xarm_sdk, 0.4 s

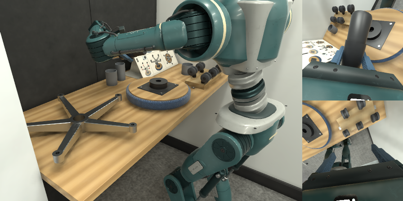R 296 -284 344, 0 0 -100, 0 -100 0, 110. L 530 106 204, -23 -73 -64, -43 67 -60, 49. Base. Camera -375 756 507, 68 -58 -45, -65 -76 1
right.set_servo_cartesian([296.4, -283.5, 344.1, 180.0, 0.0, 0.0])
right.set_gripper_position(850)
left.set_servo_cartesian([529.6, 105.6, 204.3, -136.7, -28.1, -170.9])
left.set_gripper_position(382)
base.move(0.0, 0.0, 0.0)

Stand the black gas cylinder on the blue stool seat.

right.set_servo_cartesian([296.0, -283.7, 344.1, 180.0, 0.0, 0.0])
left.set_servo_cartesian([460.7, 61.6, 239.2, -127.2, -56.8, -177.4])
left.set_gripper_position(294)
base.move(-0.2, 0.0, 0.0)
